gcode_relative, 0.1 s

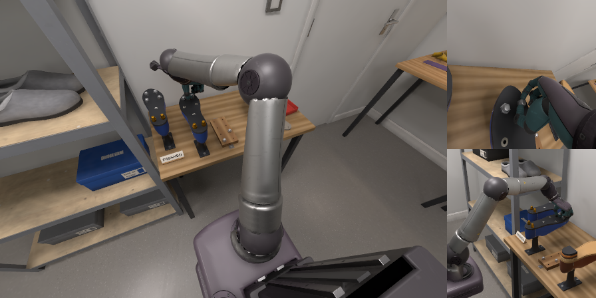R 657 -10 169, -1 1 -100, 72 -69 -1, 4, tips 18 33 106, 19 60 108, 7 43 65, -10 41 57, -21 41 52. Base. Camera 11 123 626, 56 -25 -79, -40 -91 0

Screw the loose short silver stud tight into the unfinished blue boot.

G91 G1 X0.2 Y1.0 Z0.0 A0.1 B-0.2 C-0.5 S2.0
M100 (thumb) -0.8 -3.1 1.1
M100 (index) 0.0 5.9 2.0
M100 (middle) 0.0 -1.0 1.6
M100 (ring) 1.0 -0.9 0.6
M100 (little) -1.0 0.0 0.7
